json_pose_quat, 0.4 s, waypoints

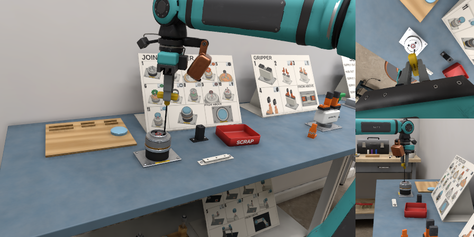R 474 132 1050, 0 0 -100, 75 -67 0, 17. Camera -116 491 1258, 77 -52 -37, -53 -84 8
{"arm": {"position": [0.474, 0.132, 1.050], "rotation": [0.000, -0.913, -0.409, 0.002], "gripper": 0.017}}

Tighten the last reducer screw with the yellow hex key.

{"arm": {"position": [0.477, 0.132, 1.049], "rotation": [-0.003, -0.670, -0.742, 0.001], "gripper": 0.008}}
